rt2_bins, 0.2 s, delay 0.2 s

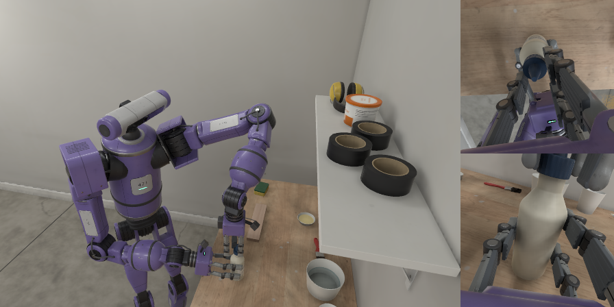R 426 238 68, 55 82 -14, 83 -56 0, 53. L 419 229 163, 0 0 -100, 81 -58 0, 29. Camera 1105 -213 1064, -74 45 -50, 52 85 0

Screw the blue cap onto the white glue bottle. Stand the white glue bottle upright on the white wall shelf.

0 128 128 128 128 128 128 166 130 127 128 128 128 152 214
